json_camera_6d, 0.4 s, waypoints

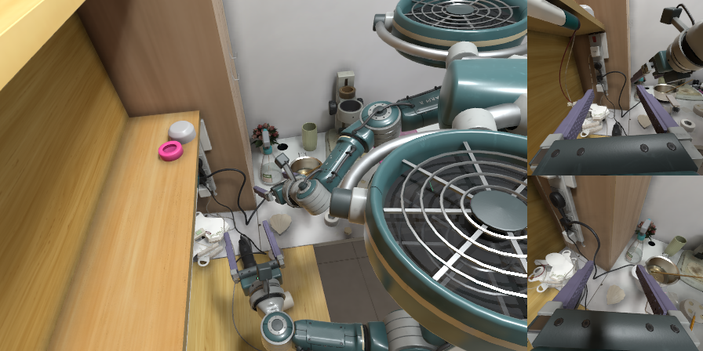R 22 19 878, -35 -11 93, 86 -43 28, 80. L -38 129 741, -27 -66 70, 95 -28 11, 80. Camera 852, -12 -70 -70
{"right": {"position": [0.022, 0.019, 0.878], "rotation": [-0.364, -0.897, -0.249, 0.861, -0.426, 0.277], "gripper": 0.080}, "left": {"position": [-0.038, 0.129, 0.741], "rotation": [-0.121, -0.701, -0.702, 0.954, -0.278, 0.113], "gripper": 0.080}}

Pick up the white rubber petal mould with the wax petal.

{"right": {"position": [0.034, 0.089, 0.948], "rotation": [-0.364, -0.897, -0.249, 0.861, -0.426, 0.277], "gripper": 0.080}, "left": {"position": [-0.026, 0.199, 0.810], "rotation": [-0.122, -0.702, -0.702, 0.954, -0.278, 0.113], "gripper": 0.080}}
